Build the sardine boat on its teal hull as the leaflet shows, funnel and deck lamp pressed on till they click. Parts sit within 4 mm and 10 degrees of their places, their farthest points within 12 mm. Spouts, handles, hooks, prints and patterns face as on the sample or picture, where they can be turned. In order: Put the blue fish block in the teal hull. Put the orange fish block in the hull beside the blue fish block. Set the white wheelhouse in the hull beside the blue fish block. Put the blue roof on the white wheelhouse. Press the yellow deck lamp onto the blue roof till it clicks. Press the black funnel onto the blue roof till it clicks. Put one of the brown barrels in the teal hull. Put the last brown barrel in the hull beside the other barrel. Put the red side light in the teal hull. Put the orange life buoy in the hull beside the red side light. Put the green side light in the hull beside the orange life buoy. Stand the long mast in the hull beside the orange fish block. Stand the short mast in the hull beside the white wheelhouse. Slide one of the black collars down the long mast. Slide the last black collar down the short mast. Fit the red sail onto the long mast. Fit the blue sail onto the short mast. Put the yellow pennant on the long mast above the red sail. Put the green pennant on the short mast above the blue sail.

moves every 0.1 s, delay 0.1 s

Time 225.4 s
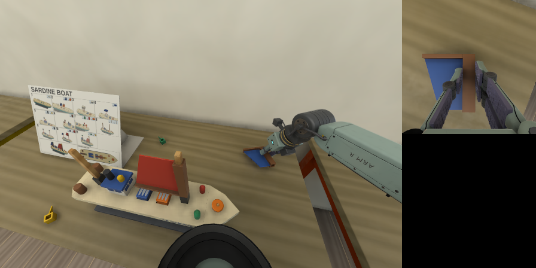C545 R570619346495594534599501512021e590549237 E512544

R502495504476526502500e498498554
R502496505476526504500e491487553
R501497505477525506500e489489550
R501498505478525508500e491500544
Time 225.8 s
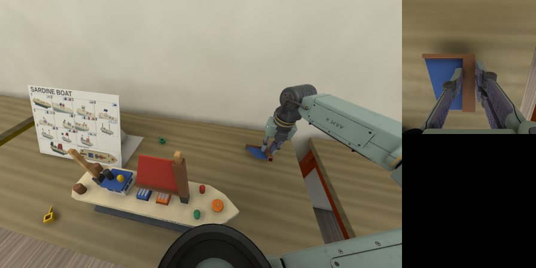C545 R571616348499600501597501475021e589548259 E512544

R502499505479525510500e493509539
R502499505480525512500
R501499505482524514500
R500499506484524515500
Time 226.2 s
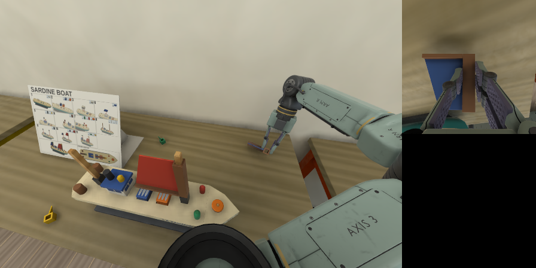C545 R571616350480594473581500441021e585551276 E512544

R500499507485525517500
R501500507486524518500
R501499507488524519500
R502500508490525521500
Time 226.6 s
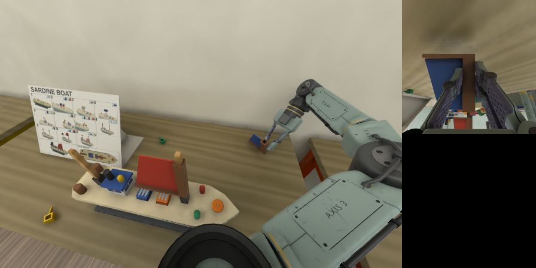C545 R572615353443575467550500414021e585564286 E512544

R502502509492525521500
R502505508494523520500
R500509505497517515500
R500512502499509509500
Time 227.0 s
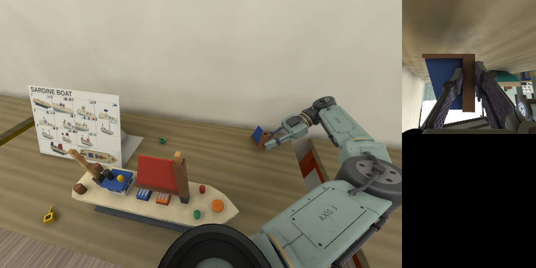C545 R572616356418554482521500402021e587574285 E512544

R500508501500504504500
R500503500
hold
hold
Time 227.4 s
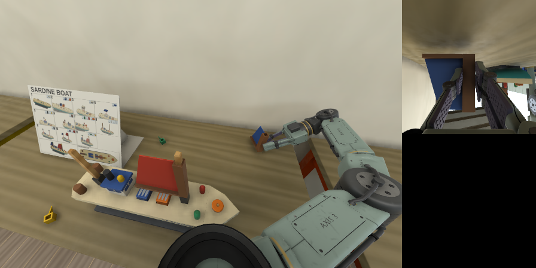C545 R572619357412547489512500401021e588579282 E512544

R500505500
R500510500
R500512500
R500511500
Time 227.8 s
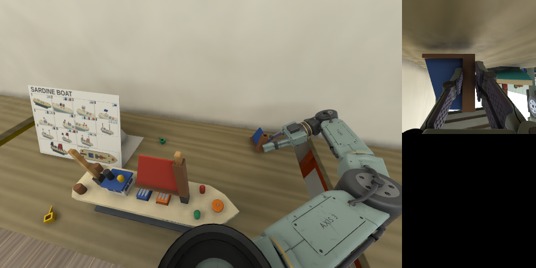C545 R572621357412547489512500401021e588580282 E512544

R500507500500500499500
hold
hold
R501501500500500500517
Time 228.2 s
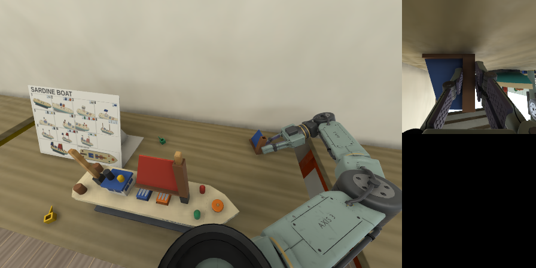C545 R572624357413547489513500401021e588581283 E512544

hold
hold
hold
hold
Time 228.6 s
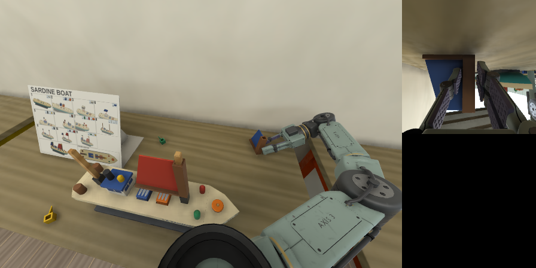C545 R572624357413547489513500401031e588581282 E512544

hold
hold
hold
R510494501500500499500
R519486502500500498500
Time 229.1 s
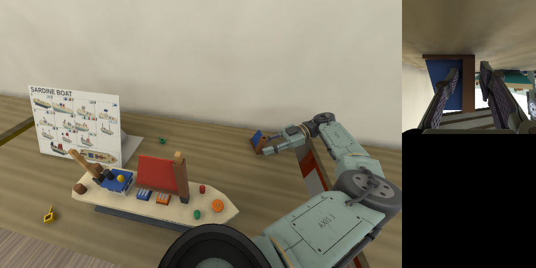C545 R572624357413547489513500401038e588581282 E512544

R522474503501500494500
R518464502501500489500
R510458502501500486500
R501460502502500485500
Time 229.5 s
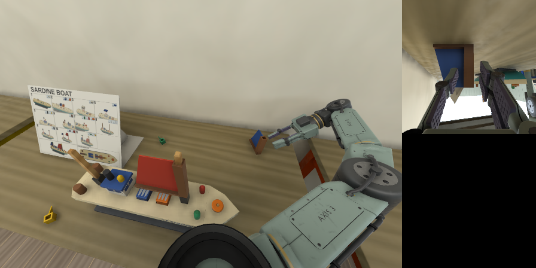C545 R581612358419557490512500401038e587574286 E512544

R490467503502500485500
R481473505502500484500
R470481509502499482500e492458487
R462487511502499480500e489457490
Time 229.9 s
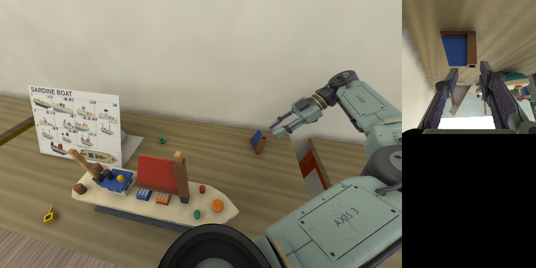C545 R576599360434575492512500401038e586557280 E512544

R455494512502500477500e490467492
R455500512503500476500e493482497
R456506513503500478500e494492504
R461510512503500480500e495499511
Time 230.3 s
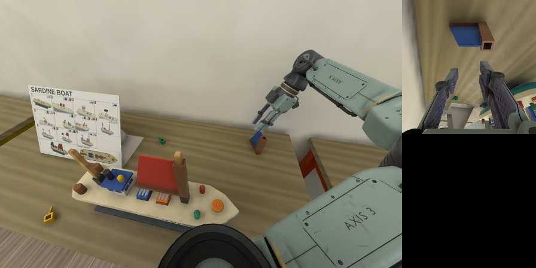C545 R557597365463593495513500401038e582544277 E512544

R468517509502500483500e498508514
R473524508502500485500e500515516
R480532506502500486500e501521517
R486536504502500488500e500518515
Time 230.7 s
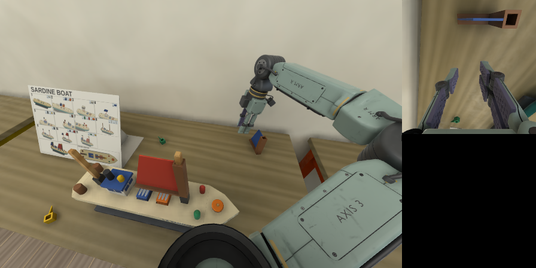C545 R544605368487599498513500401038e581546283 E512544

R492534502501500490500e499511511
R497527501501500493500
R499516500
R500506500
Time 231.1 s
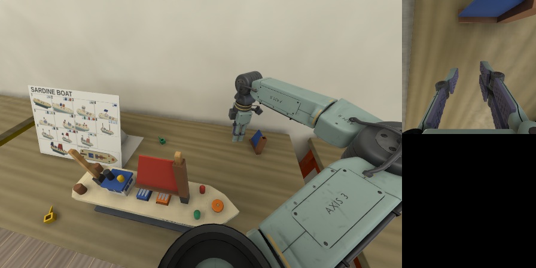C545 R541619369500600500513500401038e580552288 E512544

hold
hold
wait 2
B495497500
B488491500
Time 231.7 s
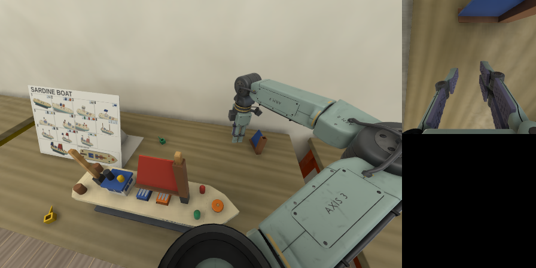C545 R541619369500600500513500401038e580552288 E512544

B479483500
B470476500
B462470500
B457466500
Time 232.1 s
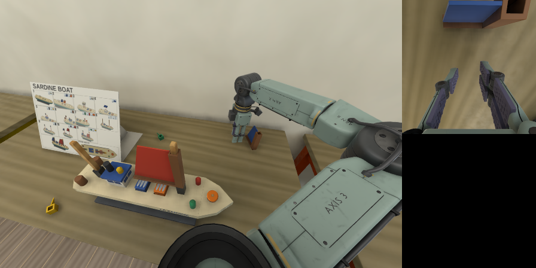C545 R541619369500600500513500401038e580552288 E512544

B452462500
B449460500
B447459500
B448460500
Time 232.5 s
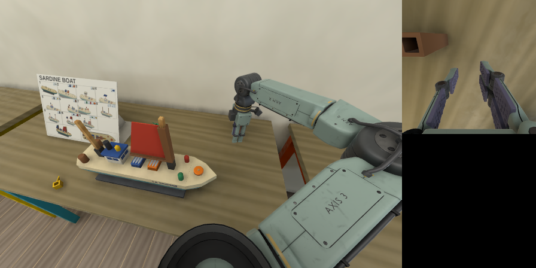C545 R541619369500600500513500401038e580552288 E512544

B449460500
B452463500
B457466500
B463471500
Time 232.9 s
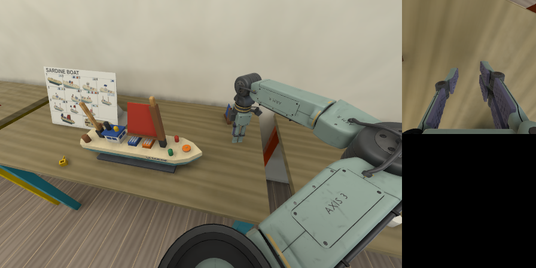C545 R541619369500600500513500401038e580552288 E512544

B471477500
B479483500
B487490500
hold
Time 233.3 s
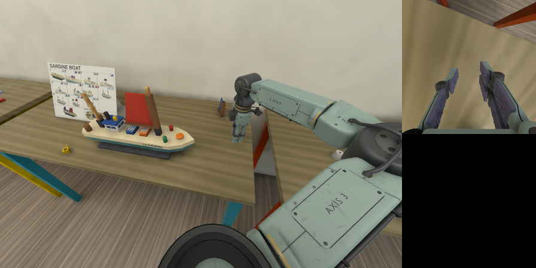C545 R541618369500600500513500401038e580552288 E512544

hold
hold
hold
hold
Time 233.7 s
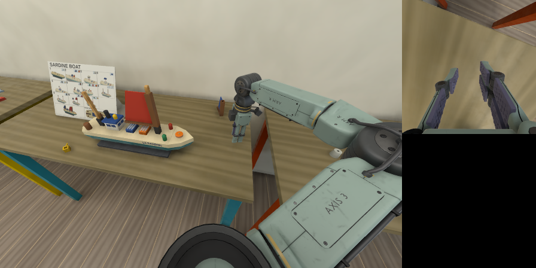C545 R541619369500600500513500401038e580552288 E512544

hold
R494500509500500497500
R488499519501500493500
R480498533502500487500e473498540
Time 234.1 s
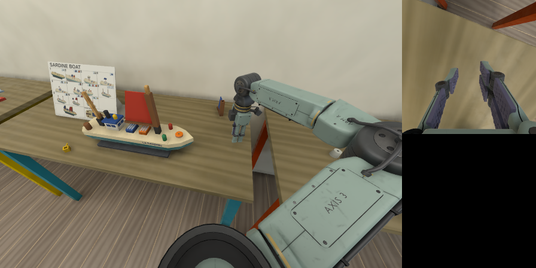C545 R540619370502600500513500401038e579551290 E512544

R476498542502500480500e461501551
R473499546503500474500e446498558
R472498548504500470500
R472496548505500468500
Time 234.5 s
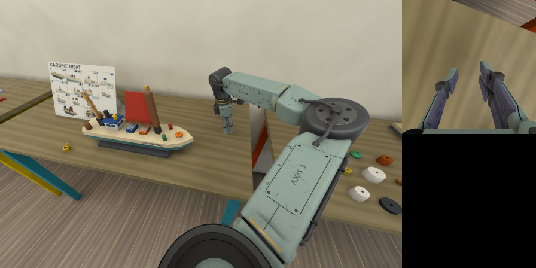C545 R531618386527596503513499401038e563551309 E512544

R473496548505499468500
R474497549504499469500
R476498549504500470500
R479500545504500474500
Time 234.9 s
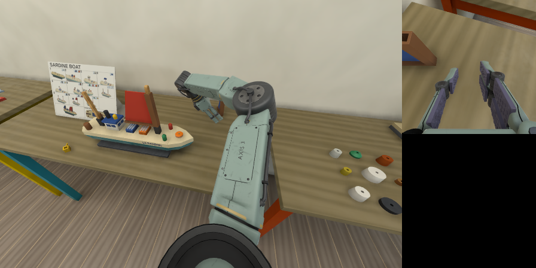C545 R518616409570571508513499401038e521557332 E512544

R484501541504499479500
R494503532503498486500
R501506523502499491500
R510508514502499495500
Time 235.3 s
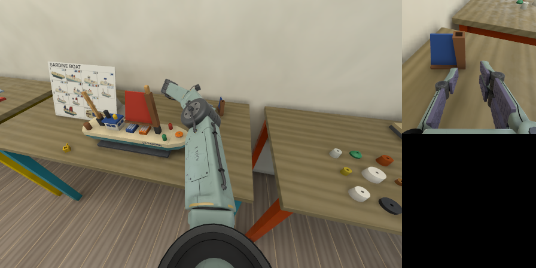C545 R512617423585552510513499401038e498571336 E512544

R513509507501499497500
R512505503
hold
hold
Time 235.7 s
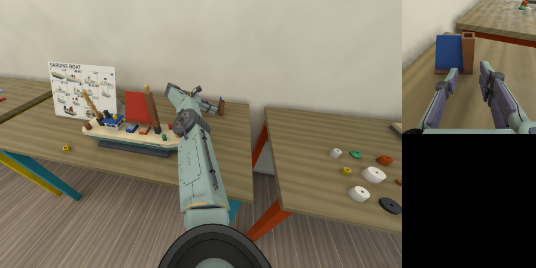C545 R516620427587547511513500401038e493578336 E512544

hold
R509504501500499500500
R517508502
R521510502
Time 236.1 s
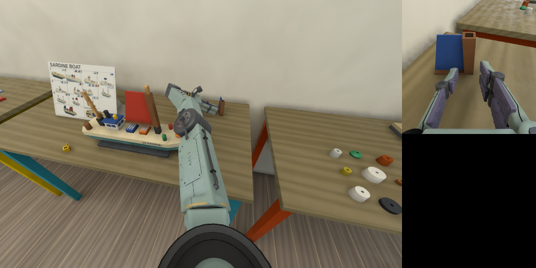C545 R518620427587547512514500401038e495577336 E512544

R518510502
R511506501
R504502500
hold
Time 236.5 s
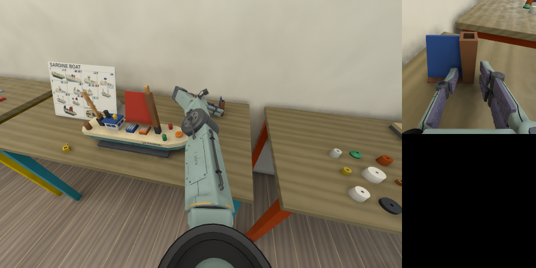C545 R525624428587547512514500401038e500578337 E512544

R500500500500500500462
hold
hold
hold
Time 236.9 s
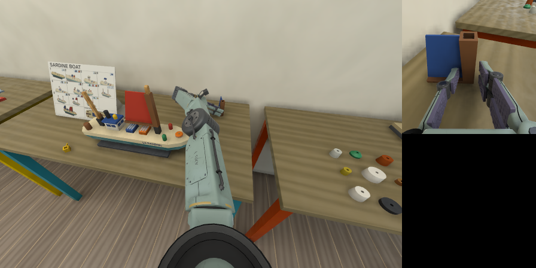C545 R525624428587547512514500401032e500578337 E512544

hold
hold
hold
hold
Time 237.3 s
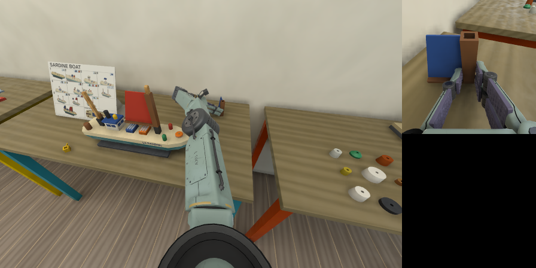C545 R525624428587547512514500401021e500578337 E512544

hold
hold
R500488500
R499473500500499500500
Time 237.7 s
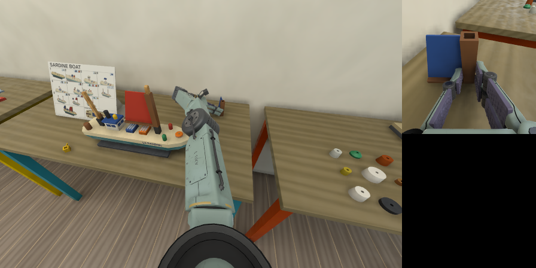C545 R525624428587547512514500401021e500578337 E512544

R497457499500497500500
R492446497500494500500
R483444495500492500500
R475445491500491500500
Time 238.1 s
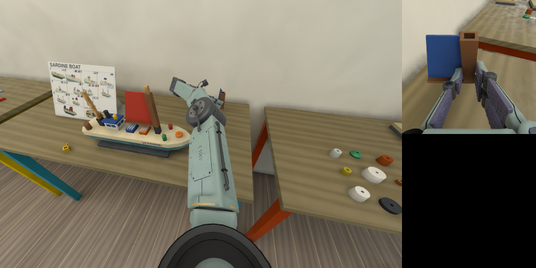C545 R523608428587547517519500402021e506565335 E512544

R466451488500490500500
R459457486500489500500
R453464484500488500500
R447469482499486500500e499476490
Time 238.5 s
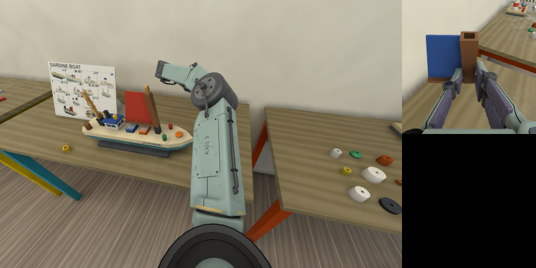C545 R510587423583547530534500406021e509547330 E512544

R445475481499486500500e498484492
R444479480500486500500e493483491
R441482480500485500500e490487493
R439481480500484500500e491493496
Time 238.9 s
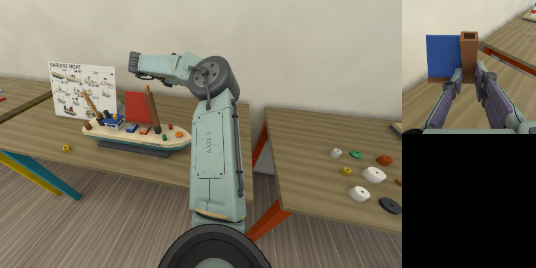C545 R487575414575547547553500415021e508537326 E512544

R441482480500483500500e492497498
R441483480500483500500e490500500
R442482480500484500500e485498499
R441482479500484500500e482499499
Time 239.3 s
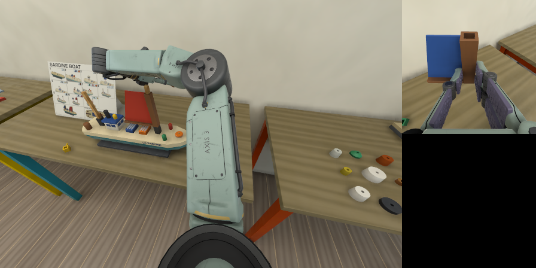C545 R461567405561547564572500431021e504535325 E512544

R440482479500484500500e480502500
R441483480500484500500e478500498
R442483480500485500500e475497495
R439481478500485500500e471504497
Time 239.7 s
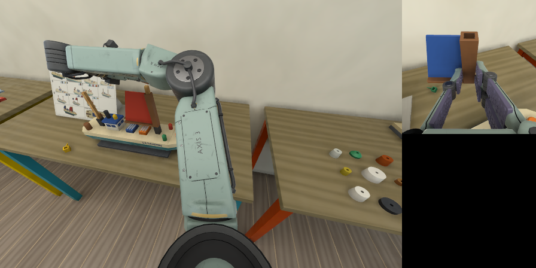C545 R436560396545547576586500449021e495535324 E512544

R441482479500486500500e469506497
R441485480500487500500
R440486479501488500500
R442489478501490500500
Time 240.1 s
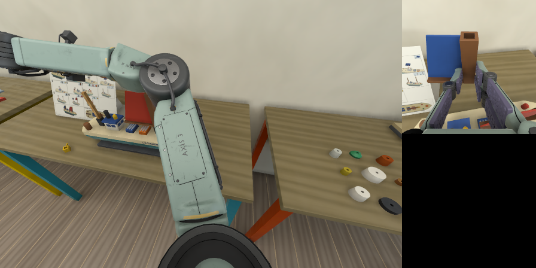C545 R410552386529547583595499468021e481536321 E512544

R448496481500491501500
R456505484500493501500
R474514491500496500500
R489518496501498500500
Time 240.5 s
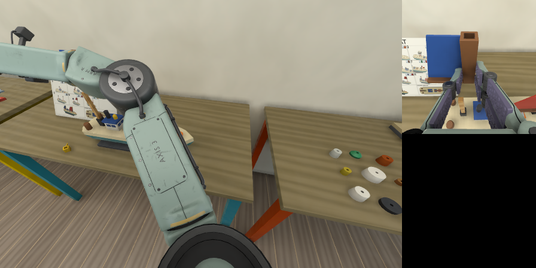C545 R388550378518547586598500480021e466538316 E512544

R497513500
hold
R501500500499500500500
hold
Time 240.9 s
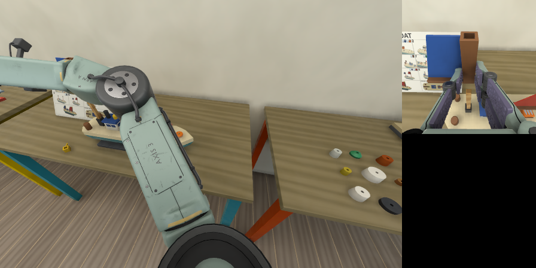C545 R385555377516546587598500482021e464540316 E512544

R500500499
R499502495
R498504491
R498505489
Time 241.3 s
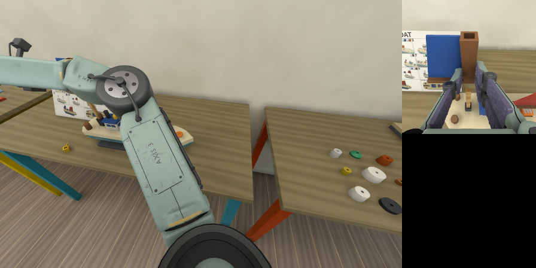C545 R385556376516547587598500482021e464540316 E512544

R498505490
R499506494
R499508497
R500510499
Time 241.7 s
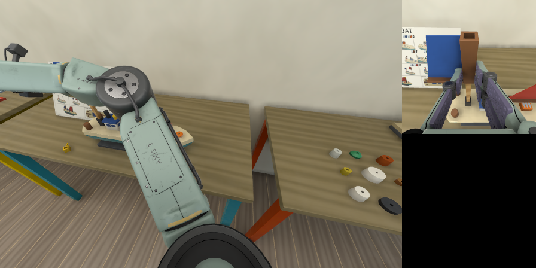C545 R384558372516547587598500482021e464540316 E512544

R500510500
R500507501
hold
hold
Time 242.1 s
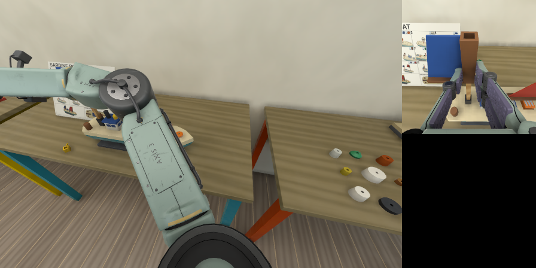C545 R384562372516547587598500482021e464542317 E512544

hold
R500507500
R500517500
R500527500
R500533501
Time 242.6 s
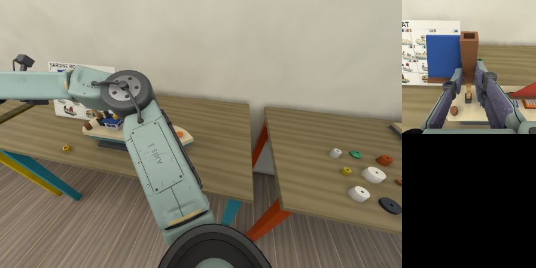C545 R384565372516547587598500482021e465543318 E512544

R500536500
R500537500
R500535500
R500534500
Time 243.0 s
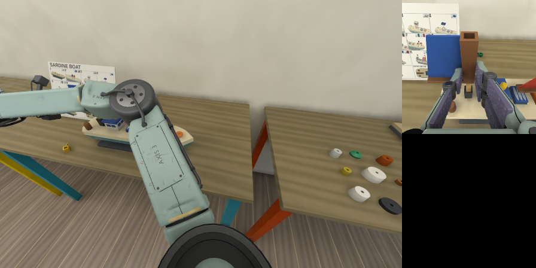C545 R384580372516547587598500482021e465550321 E512544

R500526500
R500518499
R500509499
R500503500499500500500
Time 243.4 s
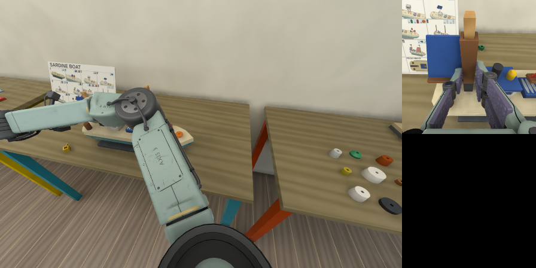C545 R384591372516547587598500482021e464555323 E512544

R500502500
hold
R500502500499500500511
hold
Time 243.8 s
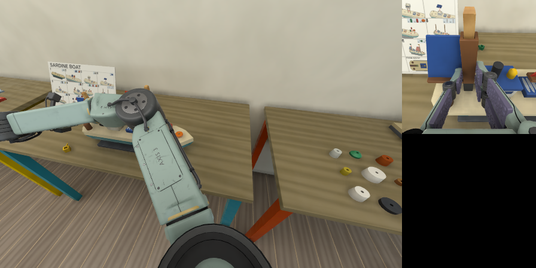C545 R384591372516547587598500482021e464555323 E512544

hold
hold
hold
hold
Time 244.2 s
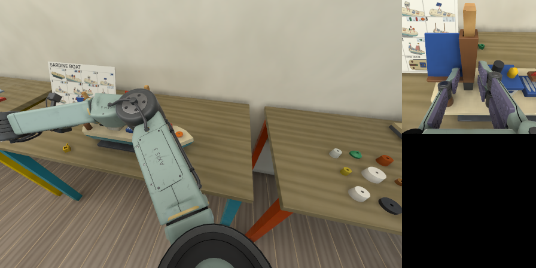C545 R384592372516547587598500482032e464555323 E512544

R498496492
R496492483499499500500
R490492478497496501500
R485497478494493501504
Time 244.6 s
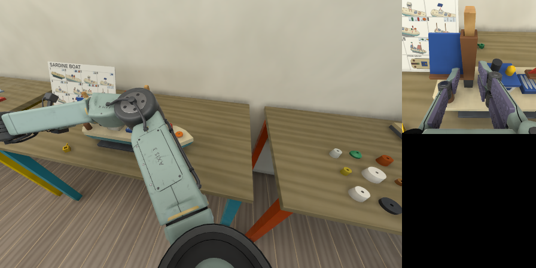C545 R384590369516548586598500482032e464554322 E512544

R478505480490489501500
R473511482487486501506
R467517483484482500500
R464520484482479499500
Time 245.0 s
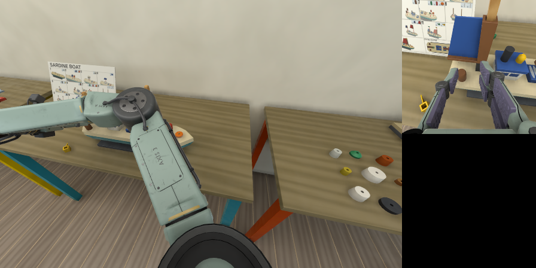C545 R375591360502559581600500497038e463554322 E512544

R463522485480477498500
R464524486480476497500
R465526488481477495500
R467527491483479494503
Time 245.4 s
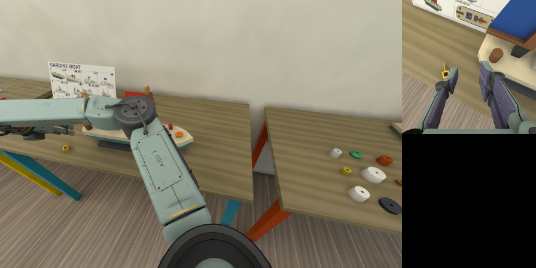C545 R360601353483579558596499529038e460561322 E512544

R472528495487483495503
R478528499491487496500
R486524503495493498500
R492519505497497499500
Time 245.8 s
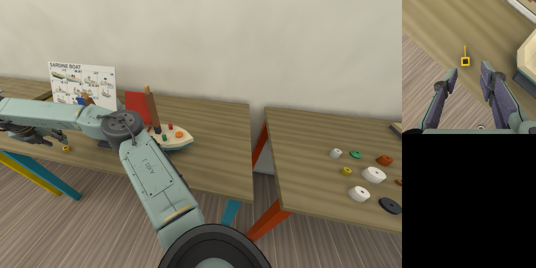C545 R348612351478590537585500552041e451568317 E512544

R498511504
hold
R500500500
R500500500
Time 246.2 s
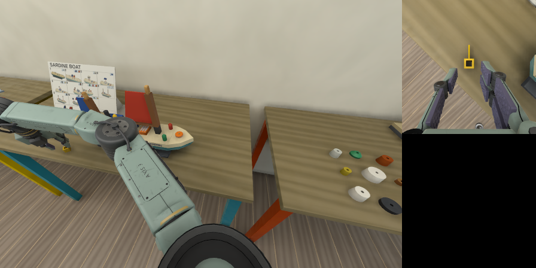C545 R346617352478592533584500554041e448571316 E512544

R499502501
R497510506501500500500
R495520510
R494525511
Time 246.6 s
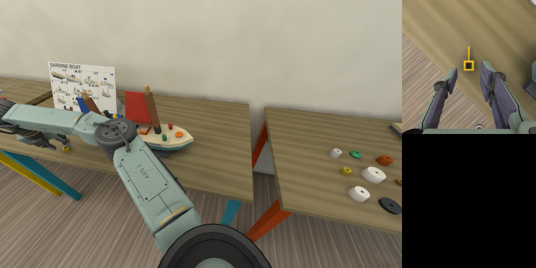C545 R345622354478591534584500554041e446573315 E512544

R494524509
R496514505
hold
hold
